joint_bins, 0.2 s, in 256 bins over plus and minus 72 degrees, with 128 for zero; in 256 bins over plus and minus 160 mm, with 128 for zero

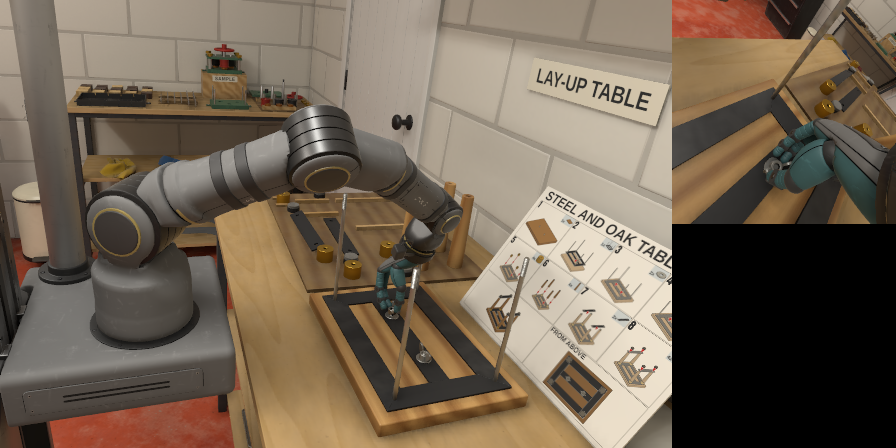R joints 29 58 47 84 -22 59 -84, 490 66 53, -2 -29 -96, -21 93 -28, 18, tips 12 24 105, 20 54 106, 5 55 105. Torso joints 582. Base. Camera 90 -668 571, 32 86 -40, 95 -31 9

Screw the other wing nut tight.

128 117 120 141 137 106 162 54 128 128 128 128 128 128 128 128 128 128 128 128 128
